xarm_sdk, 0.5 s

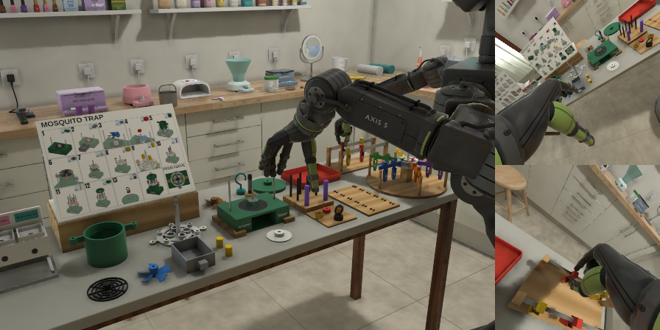R 611 -513 93, -1 -1 -100, 91 -41 0, 9, tips 15 29 124, 15 65 126, 6 43 74, -10 40 66, -22 39 60. L 289 452 311, 0 0 -100, -94 35 0, 96, tips 15 12 123, 21 -106 124, 4 -106 125, -13 -107 122, -28 -104 102. Base. Camera -143 1211 646, 55 -76 -33, -81 -58 -2
right.set_servo_cartesian([610.9, -513.3, 93.2, -179.7, 0.5, 65.6])
right.set_gripper_position(82)
right.move_thumb(15.0, 29.5, 124.4)
right.move_index(15.2, 64.6, 125.8)
right.move_middle(6.2, 43.0, 73.7)
right.move_ring(-10.3, 40.3, 65.7)
right.move_little(-21.6, 38.7, 59.8)
left.set_servo_cartesian([289.3, 451.6, 311.1, 179.9, -0.3, -110.2])
left.set_gripper_position(850)
left.move_thumb(15.1, 12.0, 123.1)
left.move_index(21.1, -105.7, 124.2)
left.move_middle(4.0, -106.2, 125.3)
left.move_ring(-12.5, -106.9, 121.5)
left.move_little(-28.1, -104.4, 102.2)
base.move(0.0, 0.0, 0.0)

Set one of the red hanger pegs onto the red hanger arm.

right.set_servo_cartesian([610.8, -513.5, 93.1, -179.7, 0.5, 65.6])
right.set_gripper_position(0)
right.move_thumb(15.0, 35.0, 124.6)
right.move_index(15.9, 55.9, 125.3)
right.move_middle(6.1, 43.1, 73.9)
right.move_little(-21.4, 38.7, 59.8)
left.set_servo_cartesian([289.4, 451.6, 311.0, 180.0, -0.2, -110.2])
